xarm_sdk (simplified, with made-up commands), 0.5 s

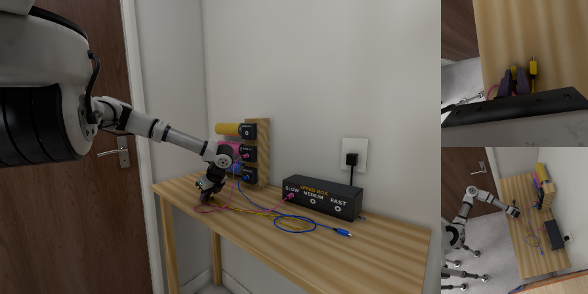R 726 196 20, 10 56 -82, 99 -16 1, 12. Base. Camera 190 -326 345, 77 62 -16, 62 -78 -4
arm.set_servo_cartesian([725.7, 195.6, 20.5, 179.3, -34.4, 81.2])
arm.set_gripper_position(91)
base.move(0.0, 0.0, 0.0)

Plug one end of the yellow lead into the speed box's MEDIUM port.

arm.set_servo_cartesian([714.8, 126.2, 63.4, 179.1, -34.4, 67.4])
arm.set_gripper_position(0)
